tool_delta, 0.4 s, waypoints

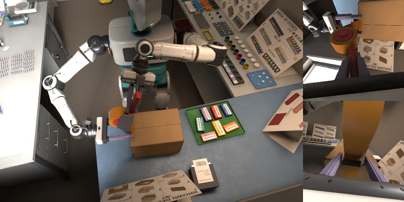R -116 880 404, 99 9 11, 11 0 -99, 76. L -93 696 403, -22 76 -60, 93 35 11, 22. Base. Camera 1086, -1 84 54, 100 1 0

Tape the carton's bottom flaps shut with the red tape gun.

R484500500501495501500 L487565483508500493478 B499500500
